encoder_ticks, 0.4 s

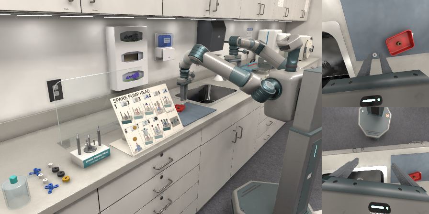R joints 116 6 -79 101 -62 98 -81, 435 79 235, 0 0 -100, 0 100 0, 128. L joints -51 142 37 90 122 -67 45, 647 350 63, -1 0 -100, -24 97 1, 30. Torso joints 636. Base. Camera -673 1490 615, 77 -54 -34, -57 -82 0
3365,2118,1154,3194,1342,3164,1129,128,1466,3662,2471,3075,3437,1280,2563,30,636,0,0,2048

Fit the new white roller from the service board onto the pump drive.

3365,2118,1154,3194,1342,3164,1129,128,1457,3665,2474,3075,3434,1290,2568,30,636,0,0,2048
